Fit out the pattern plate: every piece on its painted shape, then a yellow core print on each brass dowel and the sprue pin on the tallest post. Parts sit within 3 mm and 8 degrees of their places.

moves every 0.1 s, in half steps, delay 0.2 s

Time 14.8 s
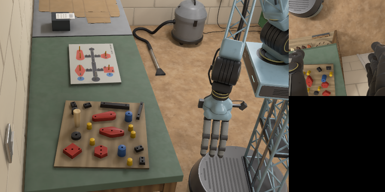C538 R580737503500600500497500400152t500408676i530590678m500590678r470590678e611595587

hold
Ri500503499r500503499
Ri500513494r500513494
Ri500520490r500520490
Ri500527483r500527483
Ri500521485r500521485
Ri500514489r500514489
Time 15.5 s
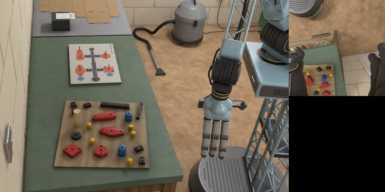C538 R580737503500600500497500400152t500408676i530606671m500590678r470606671e611595587

Ri500507494r500507494
hold
hold
B505500500
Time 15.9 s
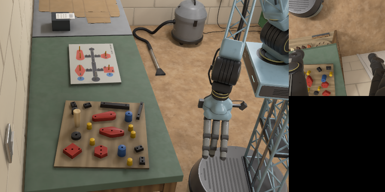C538 R579737503500600500497500400152t500407676i530624658m500590678r470624658e611595587

B516500500
B532500501
B546500501
B555500501
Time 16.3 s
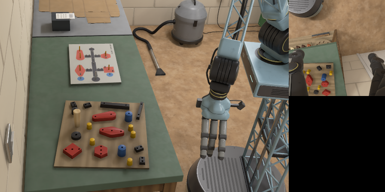C538 R576737503499600500497500400152t500407676i530624657m500590678r470624657e608594587

B558500501
B555500501
B546500501
B533500500
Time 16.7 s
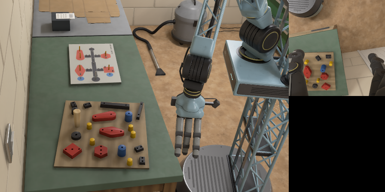C538 R553737503500600500497500400152t500407676i530624657m500590678r470624657e587595588

B518500500
hold
hold
hold
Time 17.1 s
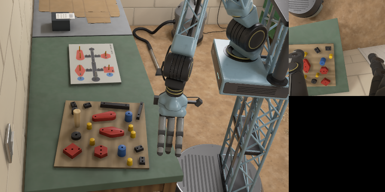C538 R541737504500600500497500400152t500407676i530624657m500590678r470624657e572595588

hold
hold
hold
R496506506500496500500t500501500
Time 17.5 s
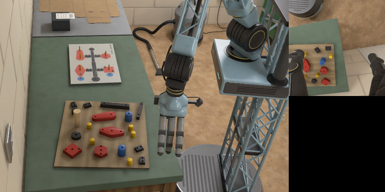C538 R541737504500600500497500400152t500407676i530624657m500590678r470624657e572595588

R489514517500492500500t500504500m500496500
R475530529500486500500t500507500m500493500
R466542542500480500500t500509500m500490500
R457558556500472500500t500510500m500490500
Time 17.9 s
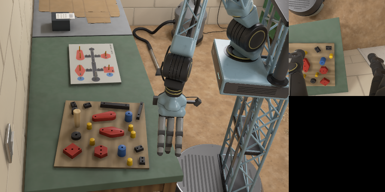C538 R540739506500600500501500400152t500410676i530624657m500587679r470624657e571595589

R453566562500468500500t500509499m500490499
R449570565500466500500t500508499m500490499
R451572562500468500500t500506500m500490500
R453576560500470500500t500506500m500490500
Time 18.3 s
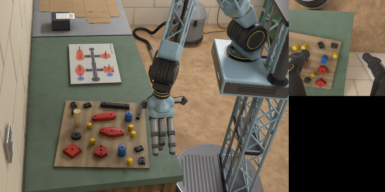C538 R531751517500600500522500402128t500422676i530624657m500574678r470624657e563599592

R457576556500472500500t500507500m500489500
R462572548500476502500t500508500m500489500
R474562535500482502500t500508499m500489500
R487546519500490502500t500508499m500489500
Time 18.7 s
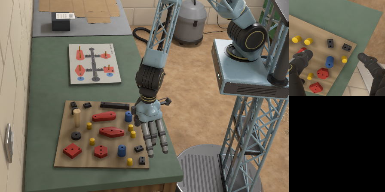C538 R521767529501600500543500410108t500429676i530624657m500561678r470624657e551607596

R494530508500496500500t500509500m500488500
R498514502t500509500m500488500
R498504502t500510500m500488500
Rt500509500m500488500
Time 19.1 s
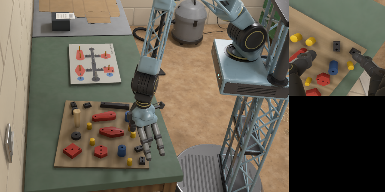C538 R518776533500600500549500413085t500439676i530624657m500547678r470624657e545613596

Rt500509500m500489500
Rt500510500m500489500
R502500500t500511500m500495500
R504516500500498500500t500512500m500495500
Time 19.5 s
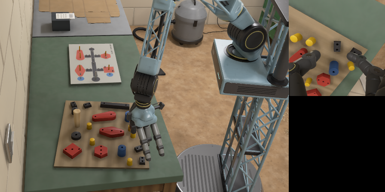C538 R518776533500600500549500413061t500449676i530624657m500533678r470624657e544613596

R504536502500496500500t500512500
R504542502t500512500
R500536500t500501500m500498500
R500530500t500502499i500498502m500494498r500498502
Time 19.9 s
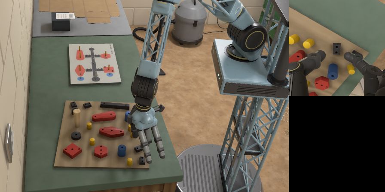C538 R519781533500600500550500413042t500462676i530624657m500527678r470624657e543615594

R500530500t500503500i500501500m500500501r500501500
R500522500t500505500m500501500
R500512502
R500504502t500501500
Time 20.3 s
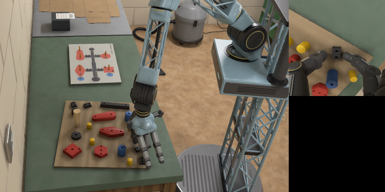C538 R519788533500600500550500413035t500466676i530625657m500525678r470625657e541620591

R500504500t500502499i500499501m500495499r500499501
Rt500505499i500496503m500491498r500496503
Rt500506499i500492507m500489497r500492507
Rt500502501i500502498m500505501r500502498
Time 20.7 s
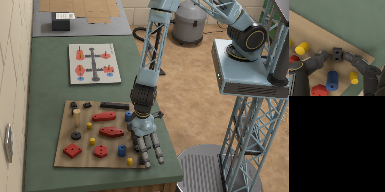C538 R519789533500600500550500413032t500469675i530623658m500524677r470623658e540621590

hold
Rt500501501
R502502498i500505496r500505496
R502500500t500502500i500504497m500499500r500504497
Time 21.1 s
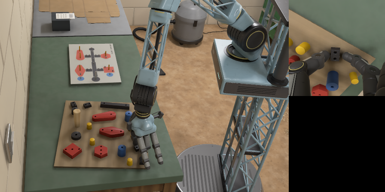C538 R519789533500600501550501413031t500470676i530621660m500525678r470621660e540621589

Rt500505500m500495500
R502500500t500509499m500492500
Rt500511499m500490500
Rt500506500m500495500
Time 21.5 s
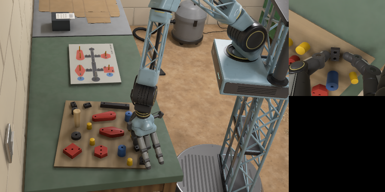C538 R519788533500600501550500413028t500472676i530624658m500523678r470624658e541621590

Rt500501500m500499500
Rt500502499i500499501m500496498r500499501
Ri500497503r500497503
R500500500t500504499i500496503m500494498r500496504
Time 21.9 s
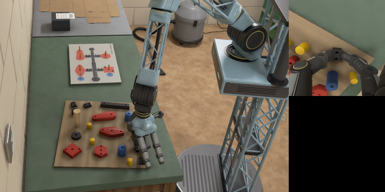C538 R519788533500600500550500413018t500478676i530623659m500519678r470623659e540621590

Ri500496503r500496503
Ri500496503m500495499r500497503
Ri500494504
hold
Ri500495503
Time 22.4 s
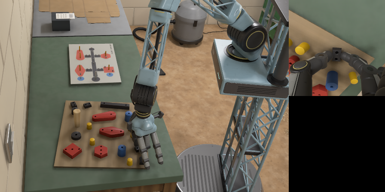C538 R519788533500600500550500413018t500478676i530618663m500519678r470617664e540621590

R498490504t500503499r500499501
R494476510
R486460535500502500500
R475452563500504500500
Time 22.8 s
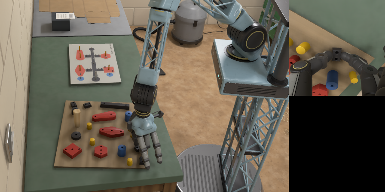C538 R519787533500600500550500413018t500478676i530612667m500519678r470617663e541620590

R462454588500506500500
R455460604500506500500
R451468612500506500500
R452472614500506500500
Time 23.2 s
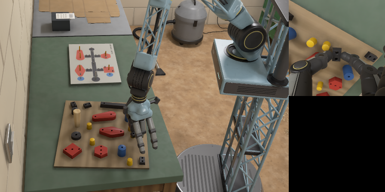C538 R513778548500600500548500412018t500478676i530612667m500519678r470616664e543613602

R452478614500506500500
R450480615500506500500
R452484616502506498500
R452486616502508500500
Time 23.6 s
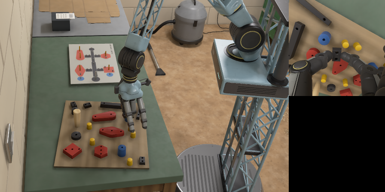C538 R503772571499600500544500410018t500478676i530611667m500519678r470616664e544608620

R450488617500508500500
R450488617500506500500
R450490619500506500500
R452492616500506500500
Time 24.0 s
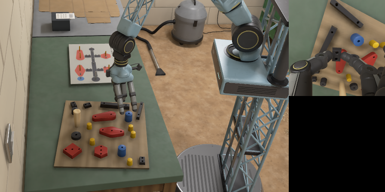C538 R492769596500600500539500408018t500478676i530611667m500519678r470616664e545607638

R450494615500506500500
R452496616502506500500
R450496617502508500500
R450496617500508502500e503522568
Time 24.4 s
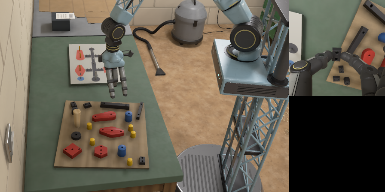C538 R482768620500600499536499407018t500478676i530611667m500519678r470616664e546609654

R450500617500506502500e503526570
R452502618500506500500
R452502614502506500500
R452502614502506502500
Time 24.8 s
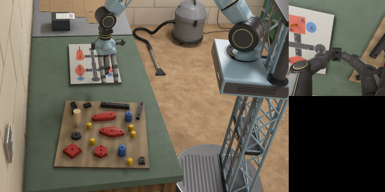C538 R471767645500600499531499405018t500478676i530611667m500519678r470616664e547613668

R450504617500506502500
R450506619500508502500
R450510617502508500500
R449512613502506500500
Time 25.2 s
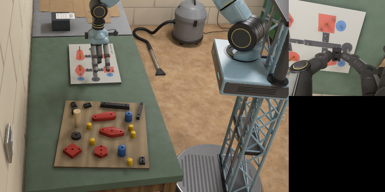C538 R461768670500600499527499404018t500478676i530611667m500519678r470616664e547621681

R451516612500506502500
R453522612500506502500
R459526598502506502500
R466530578
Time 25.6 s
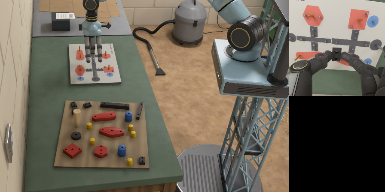C538 R451771694500600499522499402018t500478676i530611667m500519678r470616664e544632691

R478528549502502502500
R489526525
R494516506
hold
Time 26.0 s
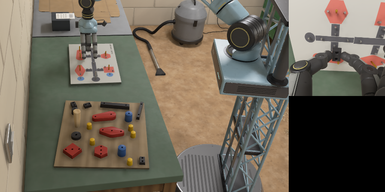C538 R445777708500600499520499402018t500478676i530611667m500519678r470616664e541644697

hold
R502498500
R502500500
R502510502
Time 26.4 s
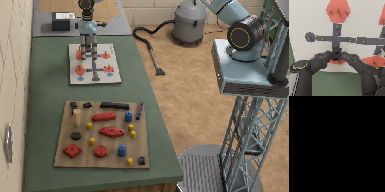C538 R444778709500600500520500402018t500478676i530611667m500519678r470616664e540645698

R502520504
R502524504
R502522502500498498500
R502516502
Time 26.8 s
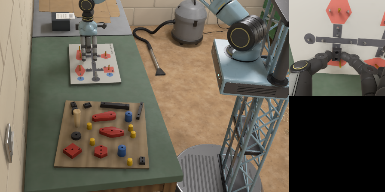C538 R445781709500600500520500402018t500478676i530611667m500519678r470616664e540646698

R500512500
R500508500
R500508498
R500508500
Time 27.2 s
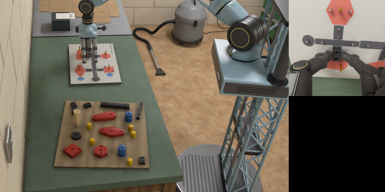C538 R445784709501600500520499402018t500478676i530611667m500519678r470616664e539649698

R500510500
R500510500
R500508500
hold
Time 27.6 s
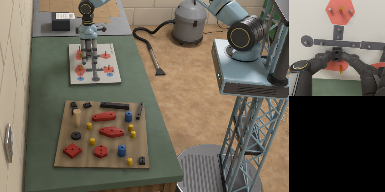C538 R445786709501600500520499402018t500478676i530611667m500519678r470616664e539650699

hold
hold
Rt500502500m500497499
Rt500501500m500499500
Rt500499500m500501500
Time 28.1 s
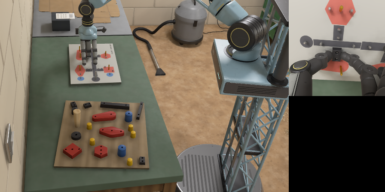C538 R445787709501600500520499402018t500478676i530611667m500519678r470616664e538651699

hold
Rt500498500m500501500
Rm500501500
Rt500496500m500504500
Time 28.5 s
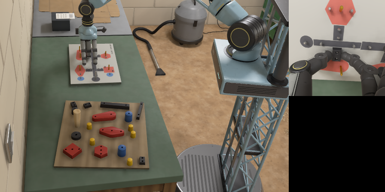C538 R445787710501600500520500402020t500477676i530611667m500520679r470616664e538651699

Rt500497500i500502499r500501499
Ri500507495r500504496
Ri500509493r500506495
R502494496i500509493m500500499r500509492
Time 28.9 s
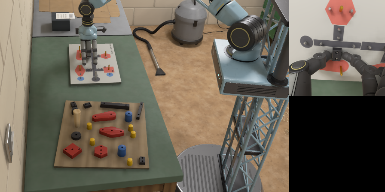C538 R445787710501600500520500402027t500474676i530613666m500524679r470616665e538651699

R504482492i500507495
R507468476i500504497r500505496
R515456447r500505496
R526452415t500498499m500503500e517434469
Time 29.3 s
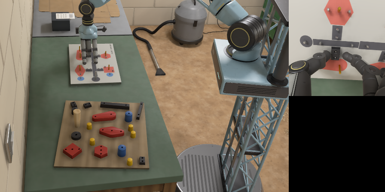C538 R445785708501600500520500402027t500473676i530624658m500524678r470620661e539649698

R535456390t500494499i500503497m500506500e516430459
R538466378t500492499m500509500
R538474372
R540478370t500496500m500504500
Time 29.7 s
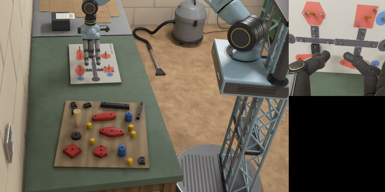C538 R451776690500600500520500402034t500470676i530621660m500528678r470623658e542637692

R540480372
R540484372500498500500i500504496
R540488370
R540490368
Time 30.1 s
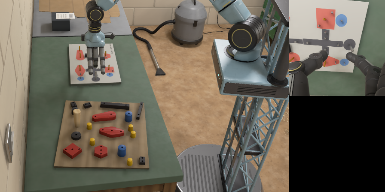C538 R459771663500600500521500402044t500465676i530622660m500533678r470623658e543624679

R540490370
R540492370
R540496370
R540496370
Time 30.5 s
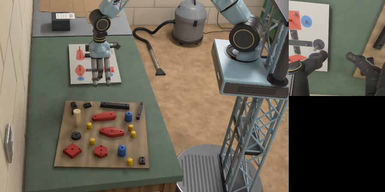C538 R467769635500600501521501402044t500465676i530622660m500533678r470623658e542616664

R540496370
R540498370
R540500370e495494430
R540502370e493498430
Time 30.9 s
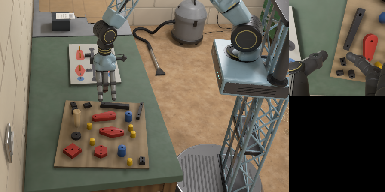C538 R476768608500600500521500402044t500465676i530622660m500533678r470623658e542612648

R540502370
R542504370500498500500
R542506370
R540506370
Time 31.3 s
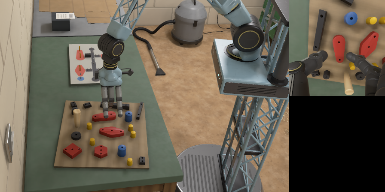C538 R484769581500600500521500402044t500465676i530622660m500533678r470623658e540611632

R540508372
R538510372
R540514372
R536518380
